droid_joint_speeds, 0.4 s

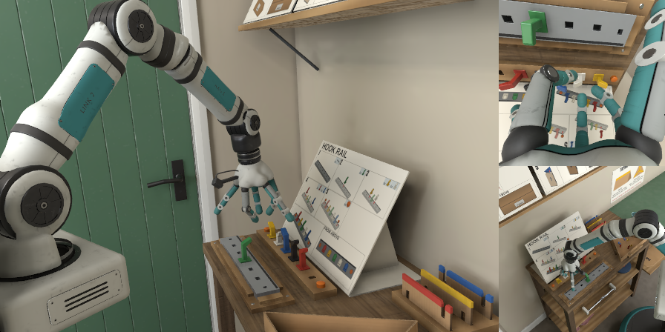R joints -5 37 94 -3 42 -3, 668 46 117, 13 -2 -99, 98 17 12, 34, tips 0 -25 147, 113 -37 129, 15 20 146, -14 20 147, -113 -37 129. Torso joints 774. Base. Camera -217 -756 548, 71 66 -24, 67 -74 -7

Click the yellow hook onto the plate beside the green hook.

[0.04, 0.37, -0.57, 0.35, 0.18, 0.70, 0.79, 0.000, 0.000, 0.000, 0.000, 0.000, 0.000, 0.000, 0.000, 0.000, 0.000, 0.000, 0.000, 0.000, 0.000, 0.000, 0.000, 0.000, 0.000, 0.000]
